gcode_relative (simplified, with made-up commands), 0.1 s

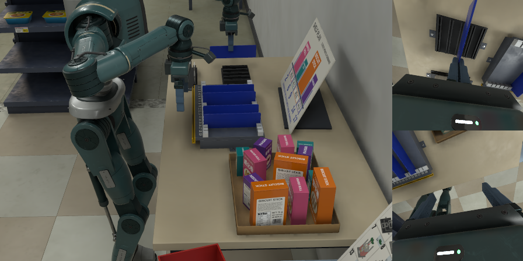R 315 -329 1112, 0 0 -100, 0 -100 0, 110. L 438 373 985, 0 1 -100, 8 -100 -1, 2. Base. Camera 477 -1659 1797, -8 86 -51, 100 8 -3

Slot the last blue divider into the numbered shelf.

T2 G91 G1 X-2.3 Y-25.7 Z-0.2 A0.0 B0.0 C0.0 S0.0
